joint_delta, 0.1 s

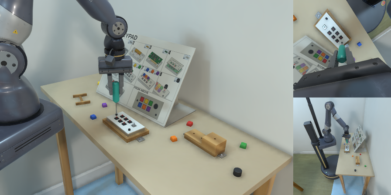R joints 36 26 114 0 40 104, 329 -189 925, -1 1 -100, -64 77 1, 24. Torso joints 533. Camera -389 -670 1308, 81 40 -43, 45 -89 1

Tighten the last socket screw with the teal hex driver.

R501502502499495780477
